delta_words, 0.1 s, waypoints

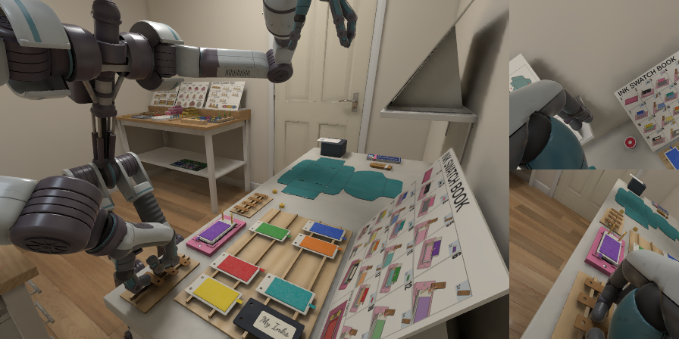R -215 389 392, 0 100 1, 57 -1 82, 2, tips 24 39 134, 27 69 136, 9 54 87. L 168 -84 717, 0 100 0, -84 0 54, 119, tips 22 14 152, 30 -130 154, 6 -130 154. Base. Camera 412, -1 36 93, 100 2 0

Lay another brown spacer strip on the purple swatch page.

R right 19 up 39 away 26 tipaway 0 close 2t501508497i501494497m500500496 L up 1 tipaway 0 B500500500
